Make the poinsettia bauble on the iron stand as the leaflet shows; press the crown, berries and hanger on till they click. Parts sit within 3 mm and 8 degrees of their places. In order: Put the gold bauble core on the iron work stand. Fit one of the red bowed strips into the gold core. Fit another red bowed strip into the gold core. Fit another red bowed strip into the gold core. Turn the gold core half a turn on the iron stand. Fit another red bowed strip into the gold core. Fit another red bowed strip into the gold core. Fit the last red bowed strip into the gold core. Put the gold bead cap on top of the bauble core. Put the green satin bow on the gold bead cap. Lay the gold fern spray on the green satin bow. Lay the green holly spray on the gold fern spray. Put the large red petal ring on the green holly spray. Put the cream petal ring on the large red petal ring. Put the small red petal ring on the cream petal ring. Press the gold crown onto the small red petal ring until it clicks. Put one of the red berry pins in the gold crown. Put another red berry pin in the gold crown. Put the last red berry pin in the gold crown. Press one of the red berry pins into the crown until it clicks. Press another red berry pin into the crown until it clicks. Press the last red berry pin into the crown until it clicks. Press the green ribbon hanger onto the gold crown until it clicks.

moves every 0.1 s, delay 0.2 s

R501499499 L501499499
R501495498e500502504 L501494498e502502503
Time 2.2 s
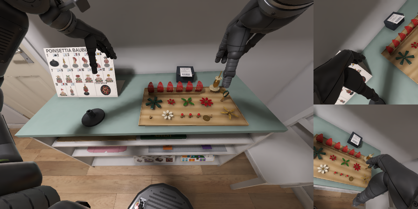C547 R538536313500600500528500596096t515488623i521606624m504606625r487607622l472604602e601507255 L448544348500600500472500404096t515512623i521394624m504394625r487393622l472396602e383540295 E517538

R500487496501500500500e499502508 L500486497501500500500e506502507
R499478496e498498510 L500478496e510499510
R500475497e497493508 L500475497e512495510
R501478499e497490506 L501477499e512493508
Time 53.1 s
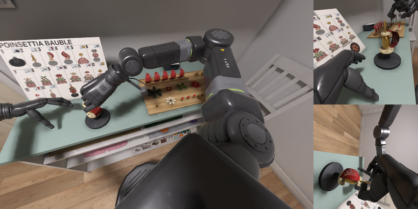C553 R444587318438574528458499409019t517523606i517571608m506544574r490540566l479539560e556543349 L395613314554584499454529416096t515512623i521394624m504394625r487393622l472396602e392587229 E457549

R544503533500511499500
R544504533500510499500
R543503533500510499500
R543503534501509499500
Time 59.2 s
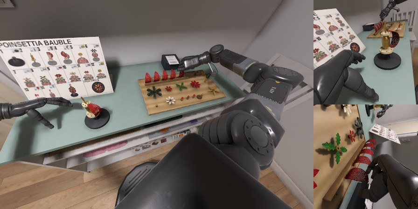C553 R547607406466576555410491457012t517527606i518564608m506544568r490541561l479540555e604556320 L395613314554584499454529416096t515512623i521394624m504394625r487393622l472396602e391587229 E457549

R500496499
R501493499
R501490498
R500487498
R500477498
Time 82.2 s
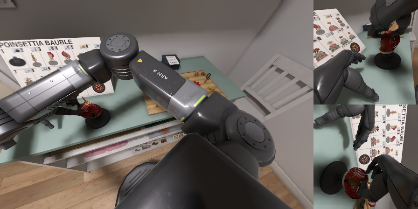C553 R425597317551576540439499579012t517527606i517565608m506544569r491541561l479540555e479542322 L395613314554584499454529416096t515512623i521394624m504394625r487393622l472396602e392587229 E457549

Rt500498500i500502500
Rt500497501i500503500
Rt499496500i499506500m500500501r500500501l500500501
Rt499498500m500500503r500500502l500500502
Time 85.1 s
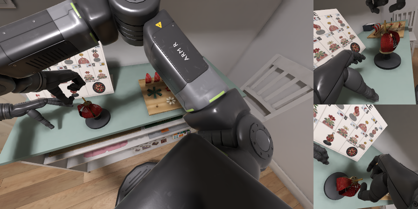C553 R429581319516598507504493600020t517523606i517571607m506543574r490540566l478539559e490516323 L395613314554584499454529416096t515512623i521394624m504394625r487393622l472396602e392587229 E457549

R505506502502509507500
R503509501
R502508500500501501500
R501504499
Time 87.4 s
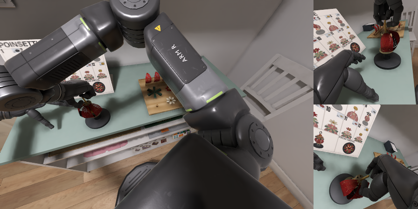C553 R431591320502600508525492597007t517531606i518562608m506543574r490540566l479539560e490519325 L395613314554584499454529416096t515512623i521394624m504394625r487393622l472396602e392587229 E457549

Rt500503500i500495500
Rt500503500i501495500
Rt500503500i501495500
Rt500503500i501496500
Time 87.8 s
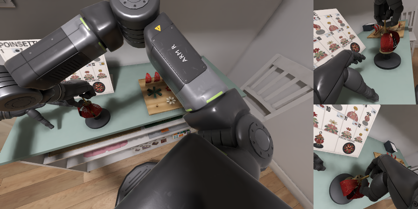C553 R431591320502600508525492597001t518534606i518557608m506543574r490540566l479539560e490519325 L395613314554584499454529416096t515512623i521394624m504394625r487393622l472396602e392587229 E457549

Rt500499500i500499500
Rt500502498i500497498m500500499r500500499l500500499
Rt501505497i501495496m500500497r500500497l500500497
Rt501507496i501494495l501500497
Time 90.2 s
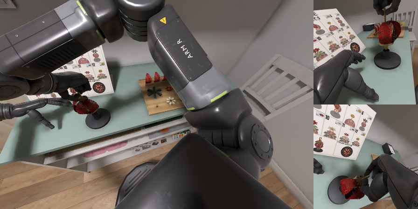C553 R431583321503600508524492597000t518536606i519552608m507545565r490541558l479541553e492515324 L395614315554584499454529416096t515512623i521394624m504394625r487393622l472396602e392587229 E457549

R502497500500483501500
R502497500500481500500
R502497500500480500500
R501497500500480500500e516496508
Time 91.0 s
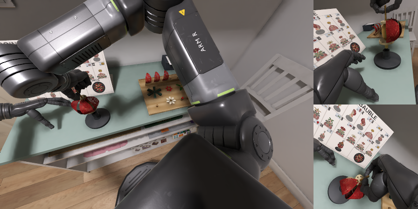C553 R431581320498600508476491597000t518536606i519552608m507545565r490541558l479541553e502512330 L395613314554584499454529416096t515512623i521394624m504394625r487393622l472396602e392587229 E457549

R502497500500480501500
R501497500500480501500e519501509
R501498499500480500500
R501497499500480500500
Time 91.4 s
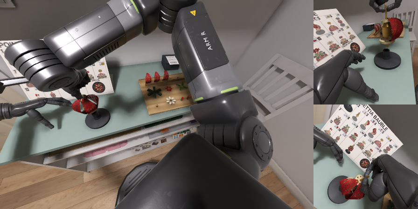C553 R431580320496600508449491585000t518536606i519552608m507545565r490541558l479541553e510513335 L395613314554584499454529416096t515512623i521394624m504394625r487393622l472396602e392587229 E457549

R501497499500480500500
R501497500500480500500
R501498500499480500500
R501498500499480501500
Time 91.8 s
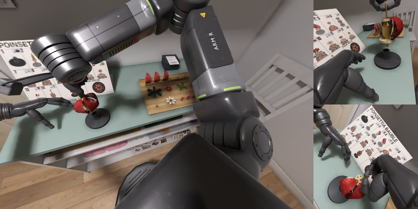C553 R431580320494600507427491567000t518536606i519552608m507545565r490541558l479541553e518515339 L395613314554584499454529416096t515512623i521394624m504394625r487393622l472396602e392587229 E457549

R500497500500481501500
R500497499500481500500e514507506
R500498499500480500500
R501498499500480500500
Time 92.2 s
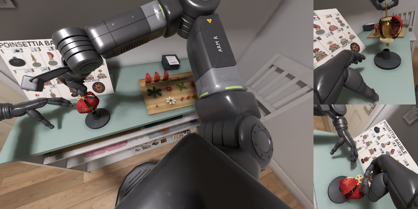C553 R430579320492600504411491544000t518536606i519552608m507545565r490541558l479541553e525519343 L395613314554584499454529416096t515512623i521394624m504394625r487393622l472396602e392587229 E457549

R501498500500480500500
R500497500500480501500e509507504
R500498499500480501500
R500498499500480500500
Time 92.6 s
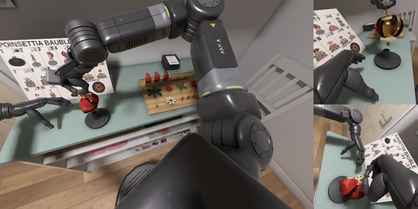C553 R430578320492600502402492517000t518536606i519552608m507545565r490541558l479541553e530522345 L395613314554584499454529416096t515512623i521394624m504394625r487393622l472396602e392587229 E457549

R500499499500480500500
R500498499500480500500
R500499499500480500500
R500499499500480500500
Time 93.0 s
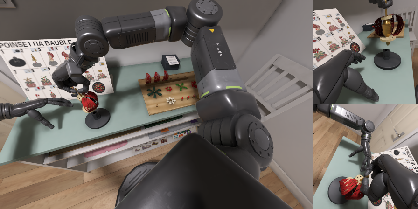C553 R430578320491600500401491488000t518536606i519552608m507545565r490541558l479541553e533526347 L395613314554584499454529416096t515512623i521394624m504394625r487393622l472396602e392587229 E457549

R500499499500480500500
R500499499500480500500
R500499499500480500500
R500500499500480500500e488513501
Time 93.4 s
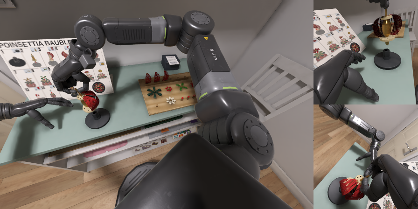C553 R430578320492600497408492461000t518536606i519552608m507545565r490541558l479541553e531533349 L395613314554584499454529416096t515512623i521394624m504394625r487393622l472396602e392587229 E457549

R500500499500480500500
R500500499500480500500
R500500499500480500500
R501500499500480500500
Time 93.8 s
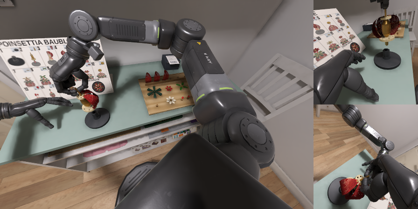C553 R430578319493600495423491436000t518536606i519552608m507545565r490541558l479541553e527538349 L395613314554584499453529416096t515512623i521394624m504394625r487393622l472396602e392587228 E457549

R500500499500480500500e481506496
R500500499501480500500
R500501499501480500500
R500501499500480500500
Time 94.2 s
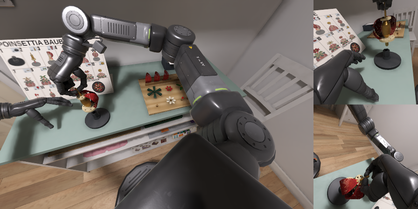C553 R430579319495600493445491417000t518536606i519552608m507545565r490541558l479541553e520542348 L395613314554584499454529416096t515512623i521394624m504394625r487393622l472396602e392587228 E457549

R500501499500480500500
R501501499500480500500e477500491
R501500499500483499500
R501500499501487500500
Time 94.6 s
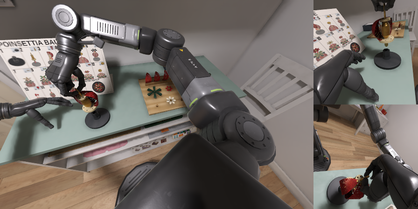C553 R430580319497600492471491405000t518536606i519552608m507545565r490541558l479541553e512545346 L395613314554584499454529416096t515512623i521394624m504394625r487393622l472396602e392587228 E457549

R501505499501492500500
R501508500500496500500
R501506500
hold
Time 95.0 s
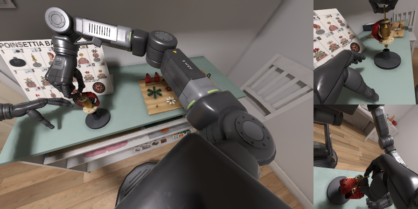C553 R429581319498600492487492401000t518536606i519552608m507545565r490541558l479541553e506545343 L395614314554584499454529416096t515512623i521394624m504394625r487393622l472396602e392587229 E457549

hold
hold
R501499500
R501500500500501501500
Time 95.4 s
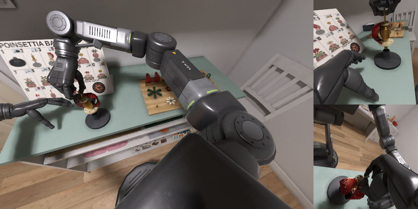C553 R429583319498600492488491401000t518536606i519552608m507545565r490541558l479541553e505546343 L395614314554584499454529416096t515512623i521394624m504394625r487393622l472396602e392587229 E457549

hold
R502501499500500501500
R501502499
R501504500
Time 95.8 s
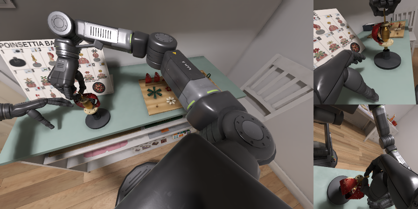C553 R429583319498600492487491401000t518536606i519552608m507545565r490541558l479541553e506547343 L395614314554584499454529416096t515512623i521394624m504394625r487393622l472396602e392587229 E457549

R501507500
R501511499
R501512499
R501512499
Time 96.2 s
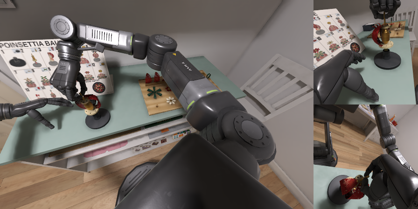C553 R429586319497600492487491401000t518536606i519552608m507545565r490541558l479541553e506548344 L395614314554584499454529416096t515512623i521394624m504394625r487393622l472396602e392587229 E457549

R501509500
R501505500
R501502499
R501500499
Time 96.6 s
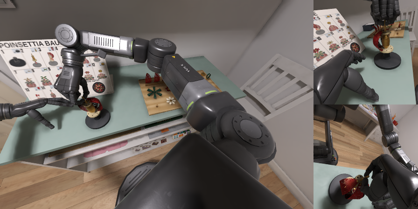C553 R429591319497600492487491401000t518536606i519552608m507545565r490541558l479541553e506551344 L395614314554584499454529416096t515512623i521394624m504394625r487393622l472396602e392587229 E457549

hold
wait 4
R501499498
hold
hold
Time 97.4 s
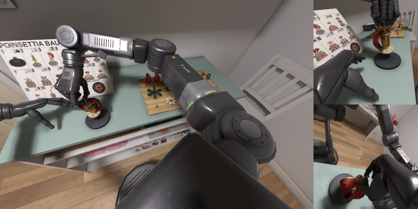C553 R429591319497600492487491401000t518536606i519552608m507545565r490541558l479541553e506551344 L395614314554584499454529416096t515512623i521394624m504394625r487393622l472396602e392587229 E457549

hold
Rt500501500i500498499
Rt500499500i500499500
Ri500501500
Rt500499500i500502500
Rt500498500i500503500
Rt500497501i499503500
Rt500492501i499511499m500499503r500500502l500500502
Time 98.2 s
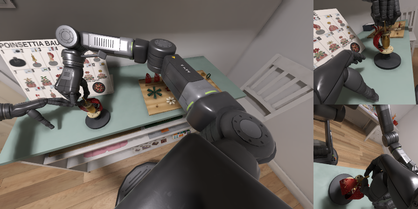C553 R429591319497600492487491401000t517534606i519554608m507545565r490541558l479541553e506551344 L395614314554584499454529416096t515512623i521394624m504394625r487393622l472396602e392587229 E457549

Rt500492500i499511500m500500503l500499504
Rt500496500m500500506r500499506
Rm500500506l500499504
R501497500t500501500r500499504
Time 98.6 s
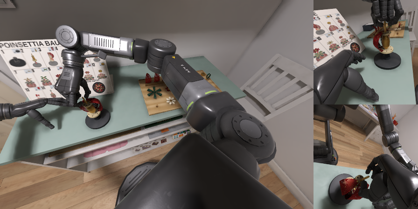C553 R429591319497600492487491401011t517527607i518563607m507544567r490541560l478540555e506551344 L395614314554584499454529416096t515512623i521394624m504394625r487393622l472396602e392587229 E457549

R501495502m500500503
R501489502r500500501l501500501e499492499
R501480501e499487499
R508477505501503502500
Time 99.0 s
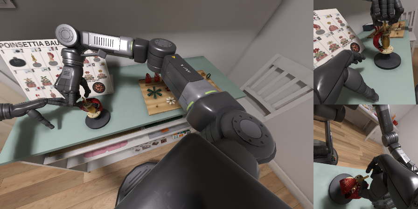C553 R429591320497600492487491401013t517527607i518566608m507544573r491540565l478539559e506551344 L395614314554584499454529416096t515512623i521394624m504394625r487393622l472396602e392587229 E457549

R519484512502509505500
R532492522503513508500
R541500528503515509500e565504517
R545504532503516509500e568505512
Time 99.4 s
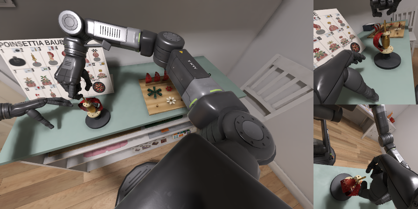C553 R434583323492600494480493402013t517527607i518566608m507544574r491540565l479539559e513547346 L395613314554584499454529416096t515512623i521394624m504394625r487393622l472396602e392587229 E457549

R545505532504516508500e570506505
R545505532505515508500e567506499
R544507531505515507500e564507494
R544507532505514507500e559507490
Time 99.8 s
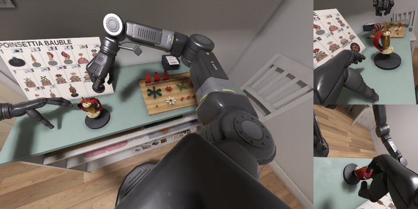C553 R451585337479598503459494409013t517527607i518566608m507544574r491540565l479539559e540549351 L395613314554584499454529416096t515512623i521394624m504394625r487393622l472396602e391587228 E457549

R544507532505514506500e555506486
R544507532506514506500e553505482
R544508531506514506500e550503479
R544509531506514506500
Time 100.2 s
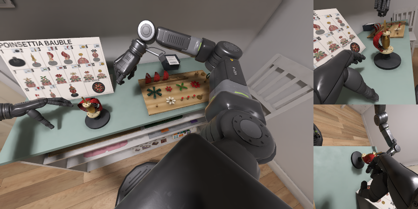C553 R469588351471595515441495419013t517527607i518566608m507544574r491540565l479539559e565551347 L395613314554584499454529416096t515512623i521394624m504394625r487393622l472396602e391587228 E457549

R543509531507514505500
R543509531508514504500
R543509531508514504500
R542509530508514504500
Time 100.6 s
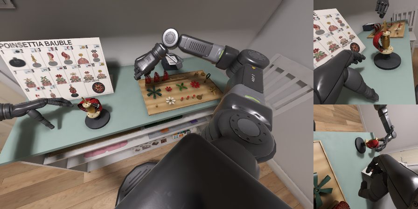C553 R487592365468590530427497432013t517527607i518566608m507544574r491540565l479539559e585553338 L395614314554584499454529416096t515512623i521394624m504394625r487393622l472396602e391587229 E457549

R542510530508515504500
R542511530509516504500
R541511530509516504500
R536511526509515503500e518500480
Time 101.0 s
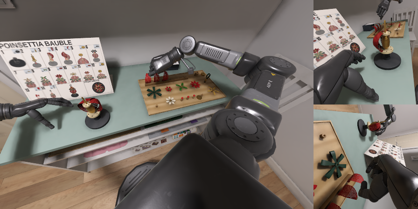C553 R505596379471584546414499449013t517527607i518566608m507544574r491540565l479539559e598552327 L395614314554584499454529416096t515512623i521394624m504394625r487393622l472396602e391587229 E457549

R528511521508514502500
R516509515507510501500
R507509510
R501506506501502500500
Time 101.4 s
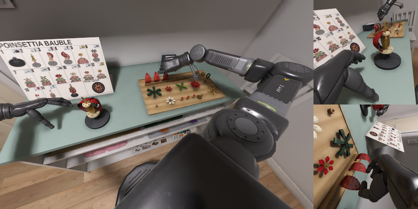C553 R519601390479576561405500468013t517527607i518566608m507544574r491540565l479539559e605551318 L395613314554584499454529416096t515512623i521394624m504394625r487393622l472396602e391587229 E457549

hold
R499500499
hold
hold
